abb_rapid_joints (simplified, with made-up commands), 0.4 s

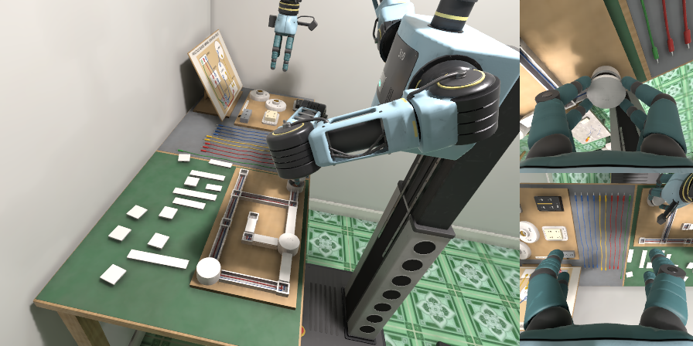R joints -18 128 26 121 -56 75 131, 391 -265 360, 0 0 -100, 0 100 0, 112, tips 19 -66 131, 19 66 131, -19 66 131, -19 -66 131. L joints 63 5 -104 102 -120 81 -18, 273 -63 68, 0 0 -100, -51 -86 0, 39, tips 19 27 130, 19 -28 131, -19 -28 131, -19 28 130. Torso joints 812. Base. Camera 340 716 658, 6 -79 -62, -98 -15 10
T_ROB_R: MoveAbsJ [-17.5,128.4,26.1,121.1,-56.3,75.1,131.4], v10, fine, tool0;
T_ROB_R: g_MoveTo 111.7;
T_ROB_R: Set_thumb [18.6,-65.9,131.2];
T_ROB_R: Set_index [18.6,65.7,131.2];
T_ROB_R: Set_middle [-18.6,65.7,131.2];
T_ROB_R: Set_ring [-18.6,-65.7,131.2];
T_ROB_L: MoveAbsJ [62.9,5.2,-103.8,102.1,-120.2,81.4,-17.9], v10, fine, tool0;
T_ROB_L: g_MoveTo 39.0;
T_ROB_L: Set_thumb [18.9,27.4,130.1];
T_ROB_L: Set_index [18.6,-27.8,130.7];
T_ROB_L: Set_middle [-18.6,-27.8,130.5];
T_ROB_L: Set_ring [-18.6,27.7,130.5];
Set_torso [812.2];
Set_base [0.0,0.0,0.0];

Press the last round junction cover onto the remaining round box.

T_ROB_R: MoveAbsJ [-17.5,128.4,26.0,121.1,-56.3,75.1,131.3], v10, fine, tool0;
T_ROB_L: MoveAbsJ [62.4,5.3,-104.4,101.6,-120.8,80.7,-18.0], v10, fine, tool0;
T_ROB_L: g_MoveTo 24.3;
T_ROB_L: Set_thumb [18.7,19.2,128.1];
T_ROB_L: Set_index [18.6,-13.6,127.1];
T_ROB_L: Set_middle [-18.6,-13.5,126.9];
T_ROB_L: Set_ring [-18.6,12.7,126.5];
Set_base [0.0,0.1,0.0];
